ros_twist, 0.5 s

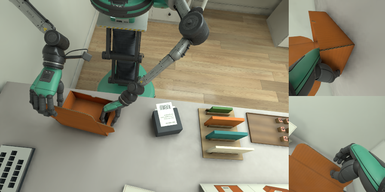R 639 -127 1130, 42 -3 -91, 90 -9 42, 26, tips 15 26 125, 21 67 125, 4 68 125, -13 68 122, -28 70 109. L 595 21 875, 73 -3 -68, 13 99 10, 5, tips 11 -42 123, 21 -63 124, 4 -62 124, -12 -61 121, -27 -64 110. Base. Camera 841 157 1689, -45 1 -89, -8 99 6

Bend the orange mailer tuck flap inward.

right_twist: {linear: {x: 0.003, y: -0.001, z: -0.004}, angular: {x: 0.00, y: 0.00, z: 0.00}}
right_gripper: {position: 0.026}
right_thumb: {thumb_x: 0.000, thumb_y: 0.000, thumb_z: 0.000}
right_index: {index_x: 0.000, index_y: 0.000, index_z: 0.000}
right_middle: {middle_x: 0.000, middle_y: 0.000, middle_z: 0.000}
right_ring: {ring_x: 0.000, ring_y: 0.000, ring_z: 0.000}
right_little: {little_x: 0.000, little_y: 0.000, little_z: 0.000}
left_twist: {linear: {x: 0.000, y: 0.000, z: 0.000}, angular: {x: 0.00, y: 0.00, z: 0.00}}
left_gripper: {position: 0.001}
left_thumb: {thumb_x: 0.000, thumb_y: 0.000, thumb_z: 0.000}
left_index: {index_x: 0.000, index_y: 0.000, index_z: 0.000}
left_middle: {middle_x: 0.000, middle_y: 0.000, middle_z: 0.000}
left_ring: {ring_x: 0.000, ring_y: 0.000, ring_z: 0.000}
left_little: {little_x: 0.000, little_y: 0.000, little_z: 0.000}
cmd_vel: {linear: {x: 0.000, y: 0.000}, angular: {z: 0.000}}
